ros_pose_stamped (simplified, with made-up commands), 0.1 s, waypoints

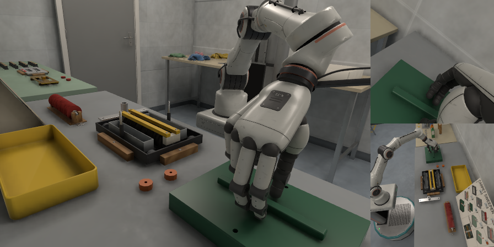R 663 525 880, -1 0 -100, 100 -2 -1, 43, tips 22 33 176, 34 100 178, 9 94 178, -14 57 88, -30 55 80. Camera 1016 686 1145, -65 -67 -35, -73 68 4
pose: {position: {x: 0.6628, y: 0.5252, z: 0.8800}, orientation: {x: -0.715, y: -0.699, z: 0.002, w: 0.002}}
gripper: {position: 0.0430}
thumb: {thumb_x: 0.0216, thumb_y: 0.0326, thumb_z: 0.1762}
index: {index_x: 0.0335, index_y: 0.0999, index_z: 0.1776}
middle: {middle_x: 0.0089, middle_y: 0.0939, middle_z: 0.1777}
ring: {ring_x: -0.0140, ring_y: 0.0573, ring_z: 0.0881}
little: {little_x: -0.0301, little_y: 0.0553, little_z: 0.0800}

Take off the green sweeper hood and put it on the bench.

pose: {position: {x: 0.6632, y: 0.5111, z: 0.9000}, orientation: {x: -0.715, y: -0.699, z: 0.003, w: 0.003}}
gripper: {position: 0.0370}
thumb: {thumb_x: 0.0218, thumb_y: 0.0370, thumb_z: 0.1761}
index: {index_x: 0.0335, index_y: 0.0972, index_z: 0.1776}
middle: {middle_x: 0.0088, middle_y: 0.0936, middle_z: 0.1778}
ring: {ring_x: -0.0140, ring_y: 0.0567, ring_z: 0.0939}
little: {little_x: -0.0299, little_y: 0.0556, little_z: 0.0844}
